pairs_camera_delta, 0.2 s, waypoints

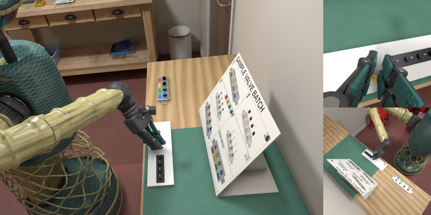R -18 132 983, 56 77 32, -45 60 -66, 13. Base. Camera 766, -10 -77 -64

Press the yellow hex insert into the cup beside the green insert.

position x=-1 y=-9 z=-7 grip=-13 | base forward=+0 left=+0 turn_left=+0.0
